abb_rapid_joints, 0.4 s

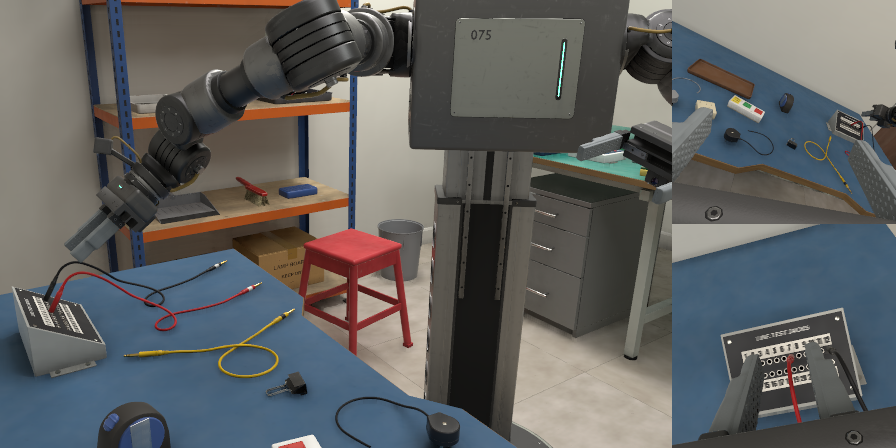R joints 94 4 116 117 31 -54 43, 440 -668 946, 50 -62 -60, -78 -62 0, 34. L joints 31 43 -31 141 -37 -26 -90, 462 87 1087, 55 -83 -14, -78 -56 26, 110. Torso joints 743. Camera 1269 -205 1265, -95 -9 -31, -10 100 1
T_ROB_R: MoveAbsJ [94.0,3.7,116.5,116.6,31.1,-53.7,42.6], vmax, fine, tool0;
T_ROB_R: g_MoveTo 34.4;
T_ROB_L: MoveAbsJ [30.7,43.4,-30.9,140.7,-37.4,-25.9,-89.8], vmax, fine, tool0;
T_ROB_L: g_MoveTo 110.0;
Set_torso [743.1];

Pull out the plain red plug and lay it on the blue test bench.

T_ROB_R: MoveAbsJ [89.3,4.8,119.8,109.9,22.5,-52.5,51.8], vmax, fine, tool0;
T_ROB_R: g_MoveTo 20.4;
